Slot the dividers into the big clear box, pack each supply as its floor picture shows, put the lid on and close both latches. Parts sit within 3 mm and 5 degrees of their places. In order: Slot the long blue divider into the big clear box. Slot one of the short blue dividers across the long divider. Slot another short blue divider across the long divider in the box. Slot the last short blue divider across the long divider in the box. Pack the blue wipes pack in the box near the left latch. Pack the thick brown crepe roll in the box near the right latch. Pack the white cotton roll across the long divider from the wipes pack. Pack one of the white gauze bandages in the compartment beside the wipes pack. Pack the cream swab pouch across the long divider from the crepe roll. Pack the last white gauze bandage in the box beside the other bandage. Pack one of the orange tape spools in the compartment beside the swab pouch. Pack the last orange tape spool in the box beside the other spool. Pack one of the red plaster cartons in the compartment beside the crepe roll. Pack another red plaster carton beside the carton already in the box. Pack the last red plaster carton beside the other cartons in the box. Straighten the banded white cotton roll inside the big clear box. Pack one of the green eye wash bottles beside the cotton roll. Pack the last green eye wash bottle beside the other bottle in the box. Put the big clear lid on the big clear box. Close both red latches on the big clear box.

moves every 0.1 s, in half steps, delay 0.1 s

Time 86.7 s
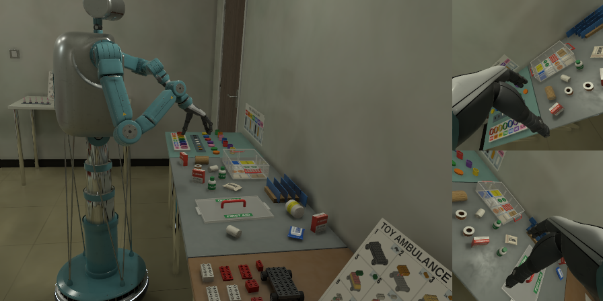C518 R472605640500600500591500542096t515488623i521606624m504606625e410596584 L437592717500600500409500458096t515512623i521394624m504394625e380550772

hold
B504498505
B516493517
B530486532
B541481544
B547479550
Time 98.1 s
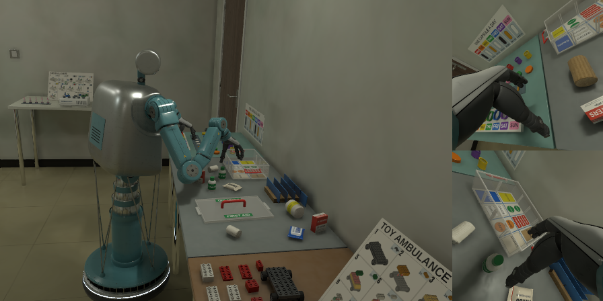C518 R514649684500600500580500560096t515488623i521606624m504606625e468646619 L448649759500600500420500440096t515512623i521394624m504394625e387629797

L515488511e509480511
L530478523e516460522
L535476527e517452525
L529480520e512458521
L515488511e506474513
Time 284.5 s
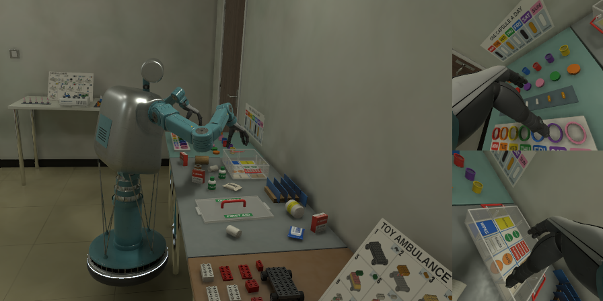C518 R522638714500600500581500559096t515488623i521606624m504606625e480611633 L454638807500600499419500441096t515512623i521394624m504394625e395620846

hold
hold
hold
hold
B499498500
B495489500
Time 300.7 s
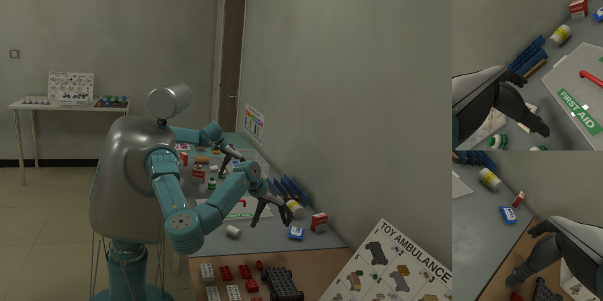C518 R543649513500600500598500521096t515488623i521606624m504606625e471628455 L519649626500600499402500478096t515512623i521394624m504394625e488628685

B501487440
B500489450
B500492464
B500496479
hold
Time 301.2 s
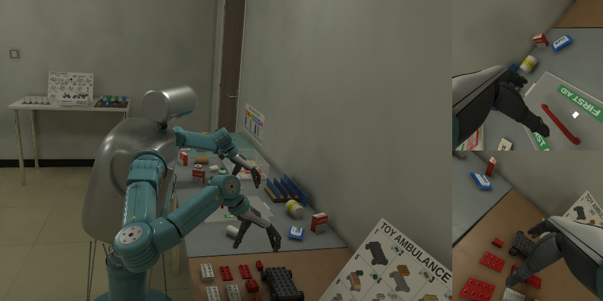C518 R529650483500600500600500502096t515488623i521606624m504606625e450628441 L527649598500600500400500497096t515512623i521394624m504394625e506628665

hold
hold
hold
hold
B498502498
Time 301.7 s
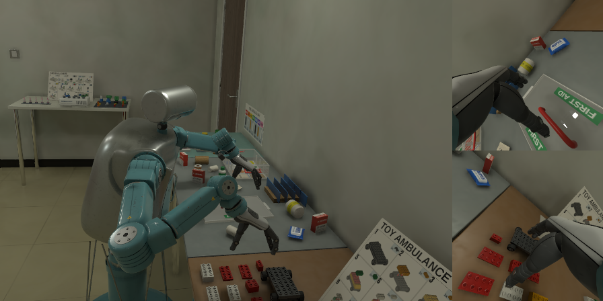C518 R528650483500600500600500502096t515488623i521606624m504606625e450628441 L527649597500600499400500498096t515512623i521394624m504394625e506628665

B492509491
B484521481
B475532471
B469541463
B466545459
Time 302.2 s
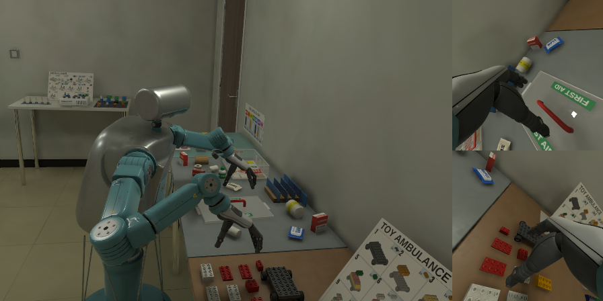C518 R510650486500600500600500494096t515488623i521606624m504606625e428628451 L519649601499600499400500506096t515512623i521394624m504394625e503628670

B466544460
B470539464
B476530471
B485519481
B494508493
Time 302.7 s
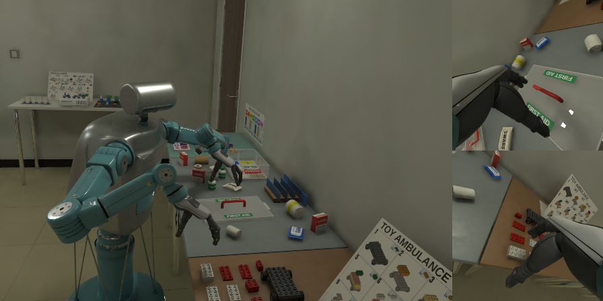C518 R484649494500600500598500481096t515488623i521606624m504606625e398628469 L506649607500600499402500518096t515512623i521394624m504394625e499628677

hold
hold
hold
hold
hold
hold
